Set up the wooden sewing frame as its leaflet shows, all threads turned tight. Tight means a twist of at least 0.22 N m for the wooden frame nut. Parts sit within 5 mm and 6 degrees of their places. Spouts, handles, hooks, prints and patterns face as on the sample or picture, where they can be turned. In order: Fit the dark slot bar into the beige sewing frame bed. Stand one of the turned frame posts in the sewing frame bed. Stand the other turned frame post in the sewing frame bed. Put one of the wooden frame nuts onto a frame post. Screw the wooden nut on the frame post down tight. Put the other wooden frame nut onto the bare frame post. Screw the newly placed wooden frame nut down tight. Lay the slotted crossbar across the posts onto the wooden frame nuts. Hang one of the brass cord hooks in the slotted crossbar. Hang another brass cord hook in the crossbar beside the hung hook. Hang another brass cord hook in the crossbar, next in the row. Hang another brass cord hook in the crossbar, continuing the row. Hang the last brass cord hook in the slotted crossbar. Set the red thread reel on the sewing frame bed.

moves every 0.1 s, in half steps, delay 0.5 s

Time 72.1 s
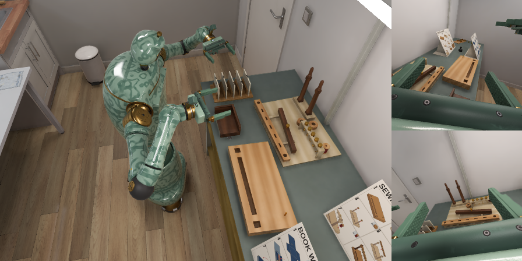C552 R520684431592507539538512408110e440722359 L528704526543507410410509457110e471748618

hold
B502502499
B508507495
R501500502 L501500502 B514512491
B519516488
B520517488
B518515489
B513510492
B506505496
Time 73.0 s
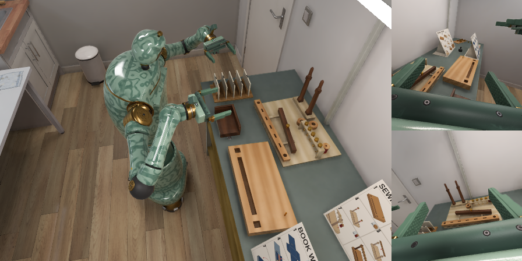C552 R523684432592507538536512408110e441722361 L533704527542507409409509459110e476748620

hold
hold
hold
hold
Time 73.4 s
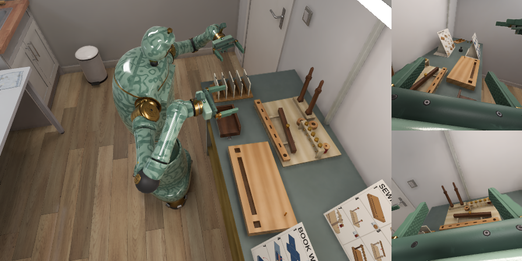C552 R529684435593507535534512407110e445722366 L541705529539507408408508462110e488748623

hold
hold
R513502506497500503500 L496492517503496501500
R531510514497498508460 L495486536504490505500
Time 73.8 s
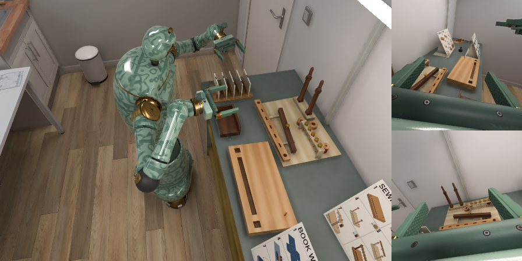C552 R528684434593507535534512407110e445722366 L541704529539507408408509462110e488748623

R548530524494498511460 L495492564508486510500
R560552528492498512460 L490500585511482511500
R568566532492498512476 L484508598511480513500e428490534
R571572533491498514500 L484514603511478513500e437512516
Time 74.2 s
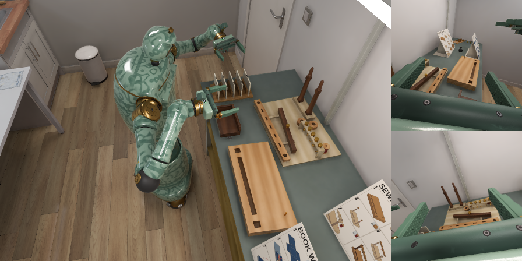C552 R530685435593509535534512407110e447722366 L540703532541509409409508460110e487747624

R572574530491498514500 L485516606511478513500
R570576531492500514500 L486518608512480515500
R568578532492500514500 L486520608512480515500
R570578531492498512500 L485520611511478513500
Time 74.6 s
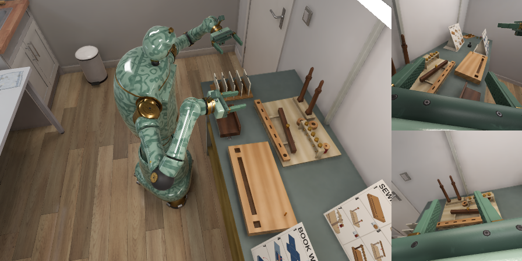C552 R542695441591518536535510407047e462727371 L538703548550518416414504449110e475743633

R571576528492498512500 L485520611511478513500
R569576529492498514500 L484522609512478515500
R569576529492498514500 L486526608512478515500
R569576529492500514500 L485528606512478515500
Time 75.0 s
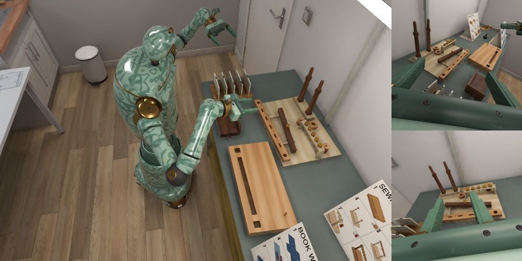C552 R558711448588531535535507407047e475733378 L536707571561530426423501437110e463747634

R569576529492500514500 L485530600510478513500
R569576529492498512500 L487532589509480512500
R568576527492498512500 L492532561508486510500
R568576527492500514500 L494528534505490507500
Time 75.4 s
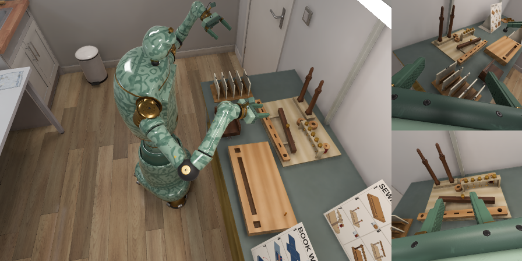C552 R576730456583543535537505407047e485738387 L532713599569543442436500423110e455749634

R568578527492500514500 L498516516
R567576528492498512500
R561572524494498511500 L500502500501500502500
R553566520495500508500
